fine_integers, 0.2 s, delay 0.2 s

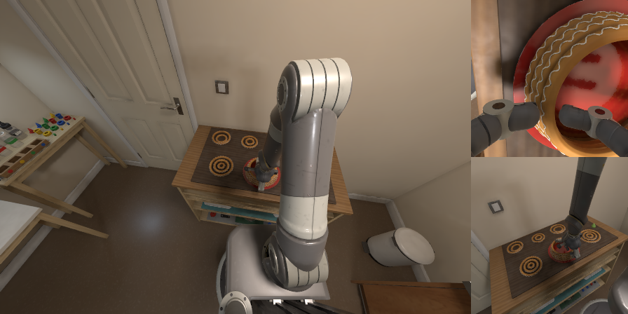R 465 7 74, 20 -3 -98, 97 -16 20, 18, tips 0 -22 158, 30 121 161, 0 19 160, -30 120 161. Base. Camera 15 157 872, 61 0 -79, 0 -100 0
46493,726,7360,22808,19263,1984,1762,0,-2155,15790,3034,12065,16061,0,1937,16029,-3034,12003,16113,0,0,0

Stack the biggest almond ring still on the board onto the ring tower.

46257,-1861,9536,22800,19271,1985,1806,0,-2188,15808,3034,12620,15610,0,1953,16020,-3034,12358,15793,9,0,3
